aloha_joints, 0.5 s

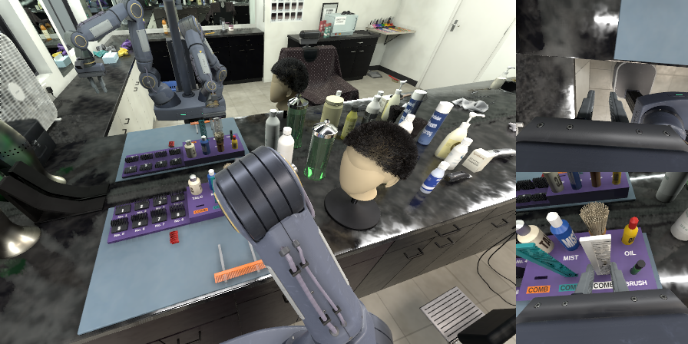R joints -51 52 -51 106 -51 -7 71, 596 -107 94, 71 1 -71, 1 -100 -1, 27. L joints -86 23 -136 107 3 74 -51, 263 419 242, 0 0 -100, 0 -100 0, 25. Torso joints 582. Base. Camera 52 -23 682, 71 -22 -67, -29 -96 0
[-1.493, 0.397, -2.368, 1.861, 0.057, 1.297, -0.889, 0.23, -0.895, 0.903, -0.889, 1.859, -0.884, -0.123, 1.241, 0.25, 0.582, 0.000, 0.000, 0.000]

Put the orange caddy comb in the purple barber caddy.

[-1.493, 0.397, -2.369, 1.861, 0.057, 1.297, -0.890, 0.23, -0.912, 0.880, -0.893, 1.877, -0.888, -0.112, 1.236, 0.36, 0.582, 0.000, 0.000, 0.000]
